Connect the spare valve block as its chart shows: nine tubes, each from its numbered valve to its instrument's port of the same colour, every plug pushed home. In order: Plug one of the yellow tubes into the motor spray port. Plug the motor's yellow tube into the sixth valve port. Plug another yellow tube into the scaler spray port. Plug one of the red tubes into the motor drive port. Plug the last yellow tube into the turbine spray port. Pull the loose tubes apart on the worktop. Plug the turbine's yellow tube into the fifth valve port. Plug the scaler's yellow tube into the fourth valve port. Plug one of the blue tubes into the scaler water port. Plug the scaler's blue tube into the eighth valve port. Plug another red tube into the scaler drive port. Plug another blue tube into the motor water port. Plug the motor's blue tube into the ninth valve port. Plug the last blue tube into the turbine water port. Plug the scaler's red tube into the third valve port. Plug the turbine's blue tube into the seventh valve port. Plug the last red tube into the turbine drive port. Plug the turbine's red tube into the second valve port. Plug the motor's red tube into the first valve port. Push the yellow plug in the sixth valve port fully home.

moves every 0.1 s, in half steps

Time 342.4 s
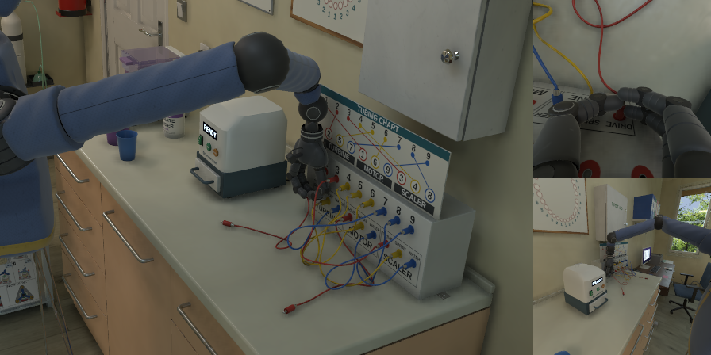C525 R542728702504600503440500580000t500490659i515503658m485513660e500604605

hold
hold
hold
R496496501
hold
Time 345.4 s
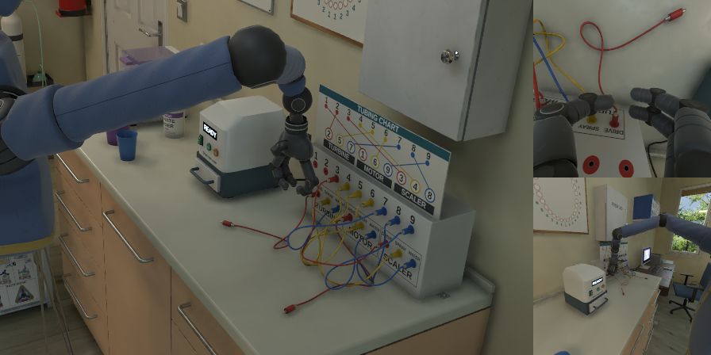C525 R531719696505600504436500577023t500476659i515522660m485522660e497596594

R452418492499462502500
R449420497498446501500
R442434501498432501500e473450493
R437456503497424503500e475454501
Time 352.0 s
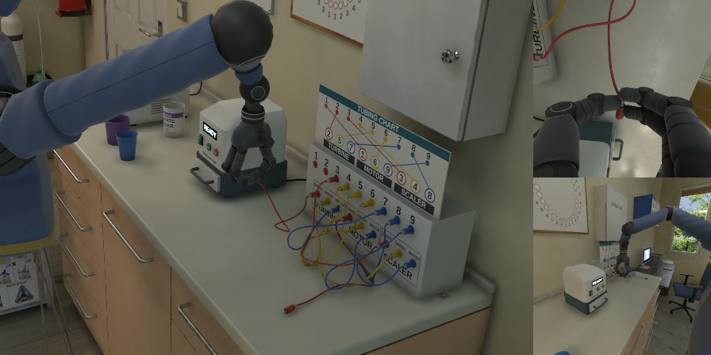C525 R503711691499600502412501453000t500487659i515505658m485512659e490585588

R560450500501590502500e500506485
R562456500500592500500e503510489
R563464501499590498500e507514494
R565472503501590498500e508516498
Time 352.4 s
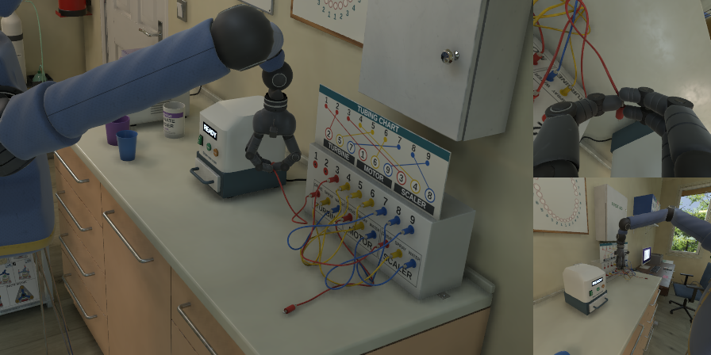C525 R517702690501600503402500520000t500487659i515505658m485512659e491586585

R567480502501588498500e511518503
R565488501501586498500e514524506
R559498504501578498500e516526514
R554506506499564498500e515526519
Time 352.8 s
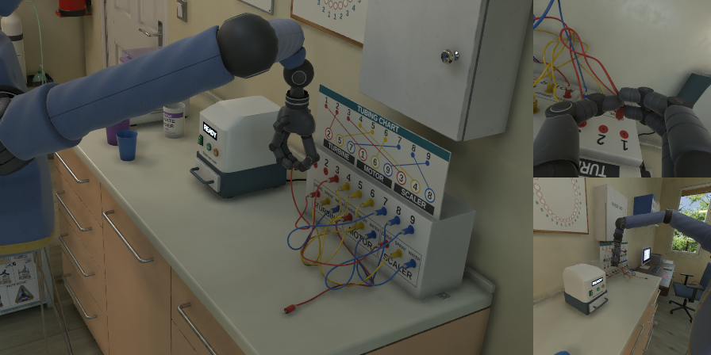C525 R531701691503600503432500574000t500487659i515505658m485512659e493590587

R544514511499544498500e514524521
R534520511499526498500e514524519
R524518510499512498500e511518518
R513516511
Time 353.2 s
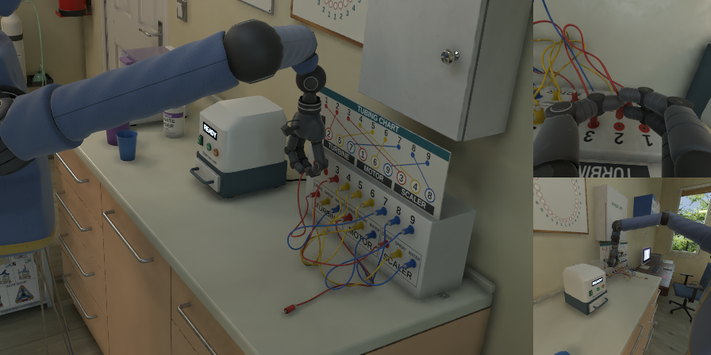C525 R539706693504600502446500584000t500487659i515505658m485512659e495594591

R508510508
R504504505
R501500504501500498500
hold
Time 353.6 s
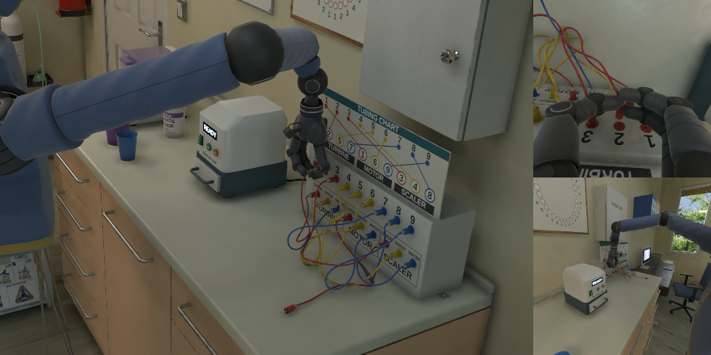C525 R540707694505600503446500584000t500487659i515505658m485512659e496595593

hold
R496496501
hold
hold
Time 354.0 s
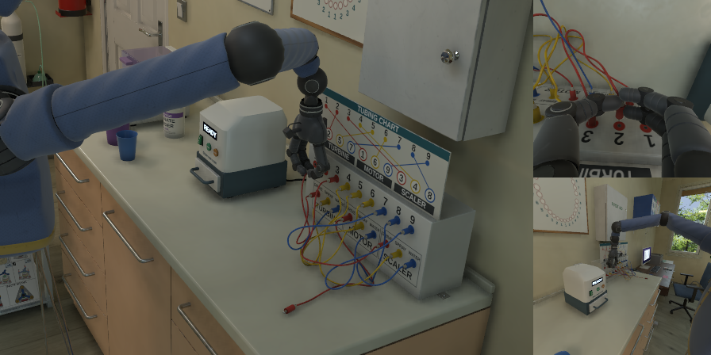C525 R540707694505600503446500584000t500487659i515505658m485512659e496595592

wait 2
R499500504499498498500
R504500505501496498500
R506502507503496495500
R506502507505494495500
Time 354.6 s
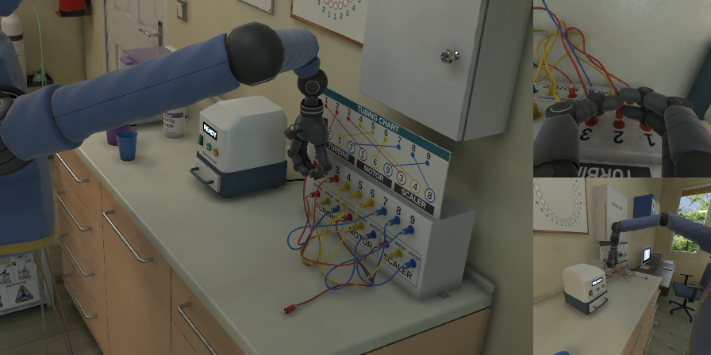C525 R542708694507600504444500583000t500487659i515505658m485512659e496596592

R504502505
R505500505501498498500
R506498507
R504498507
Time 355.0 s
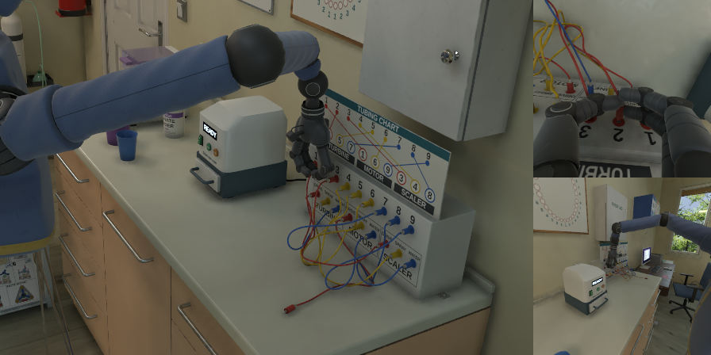C525 R543708695508599506443500582000t500487659i515504657m485512659e497597592

R504498505
R504496505
R501496504
hold
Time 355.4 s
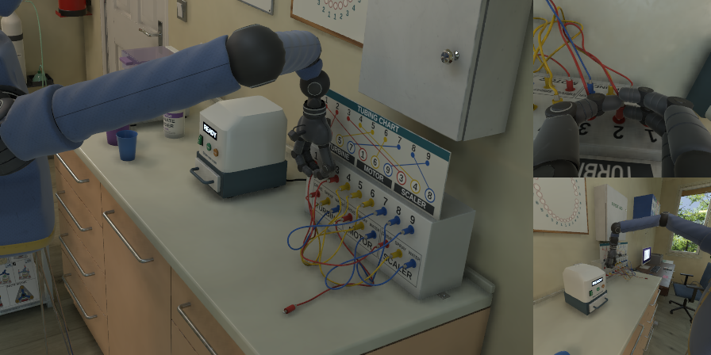C525 R544708696508599506443500582000t500487659i515504657m485512659e497597593

hold
hold
R499498502501500498500
R501498504
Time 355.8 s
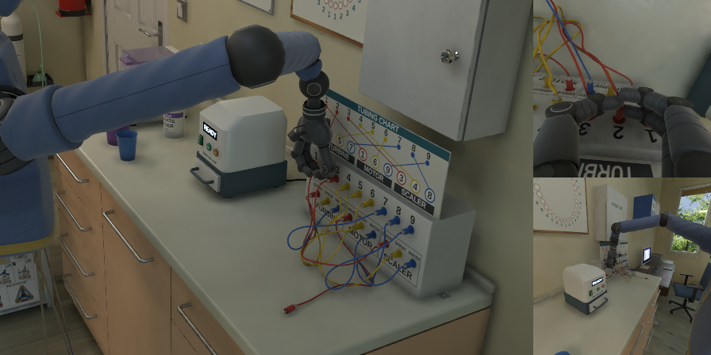C525 R544709696509599506443500582000t500487659i515504657m485512659e497597592

R504496505
R508496508
R509496510
R511496509
